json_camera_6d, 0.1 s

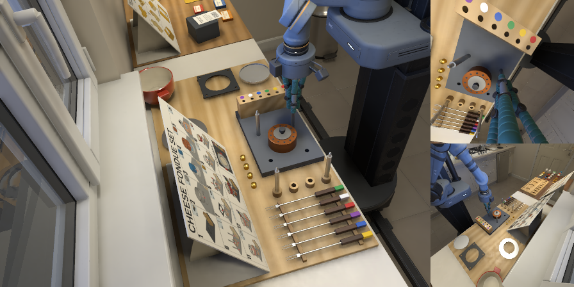R 233 -112 1081, 12 67 73, 11 -74 66, 10. Base. Camera 1662, -13 -67 -73
{"arm": {"position": [0.233, -0.112, 1.081], "rotation": [-0.986, 0.003, 0.164, 0.107, -0.743, 0.661], "gripper": 0.010}, "base": [0.000, 0.000, 0.000]}

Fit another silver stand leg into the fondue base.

{"arm": {"position": [0.233, -0.112, 1.081], "rotation": [-0.986, 0.004, 0.164, 0.107, -0.743, 0.661], "gripper": 0.029}, "base": [0.000, 0.000, 0.000]}
